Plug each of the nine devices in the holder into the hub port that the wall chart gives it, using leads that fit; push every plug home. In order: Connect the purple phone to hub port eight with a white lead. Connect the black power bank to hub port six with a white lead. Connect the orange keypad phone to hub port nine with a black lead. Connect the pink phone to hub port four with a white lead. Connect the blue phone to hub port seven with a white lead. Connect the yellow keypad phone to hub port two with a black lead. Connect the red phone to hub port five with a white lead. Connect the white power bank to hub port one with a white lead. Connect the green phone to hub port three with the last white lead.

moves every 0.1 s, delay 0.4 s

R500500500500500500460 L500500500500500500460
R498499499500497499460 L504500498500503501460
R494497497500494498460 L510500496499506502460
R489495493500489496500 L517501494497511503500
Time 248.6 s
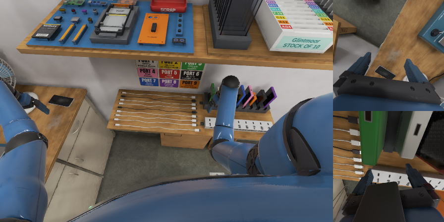C558 R576689368500600500596500527094e556646293 L337659344500600500404500473094e392611287

R484493491499483494500 L524502491496517505460
R479492489499478492500 L532502489497522509461
R475490487500474490500 L537502489499527513500
R472488485501470489460 L542503487499531515500
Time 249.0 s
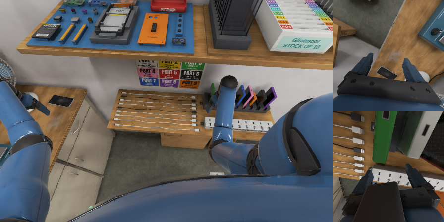C558 R573688367504600500593497536094e554647291 L341660342497600498402497483069e396616285

R469487484500467488461 L547503485495534515500
R466486484499465487500 L551502484492536514500
R464486484499463487500 L554503483490536513500
R463486483498463487500 L555504483488536512500
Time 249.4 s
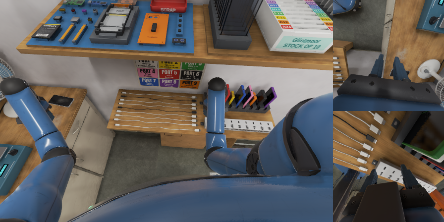C558 R562683361518598505570484570054e549649282 L357661337478598501405478523030e413634276

R462485483498463486500 L556504484487536511500
R461485484498463486500 L557504484486536510500
R462486484497463487500 L557504484486535510500
R462486484497463487500 L556504485486535509500
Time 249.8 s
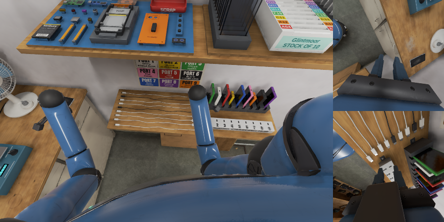C558 R546677354532593517517476595030e545651272 L381662330460591505438468572030e432646262

R462486485498465487500 L554503486487534508500
R465487487499468489500 L549503487489531508500
R472490490499474491500 L540503490492526507500
R479493492499480493500 L530503494495520505500
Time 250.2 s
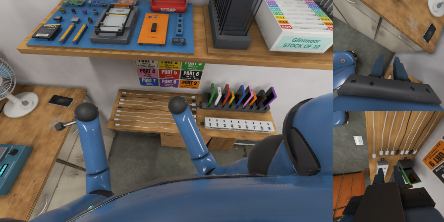C558 R528670347537586535457482589030e546652265 L406663323450586512490481598030e443651246

R485495495500486496500 L521502497497514503500
R491497497500492498500 L514502498498508501500
R496499499 L506501499499503500500
hold
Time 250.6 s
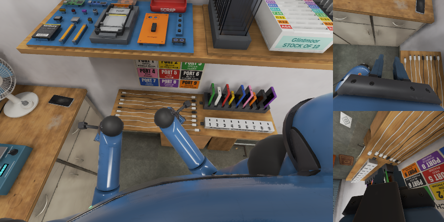C558 R516665342532582548423493564030e547652263 L424664318447582522531494595030e444652234

hold
R500500500500500500500 L500500500500500500500
B501502497
B505507485
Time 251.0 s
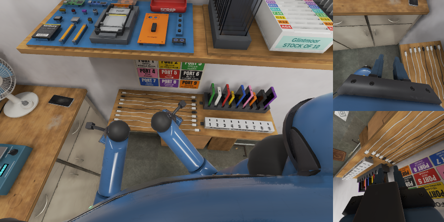C558 R513665341530581550419494558030e547652262 L427665317448582525538496592030e444652232

B512515469
B518522454
B522527443
B525530437
B526531437
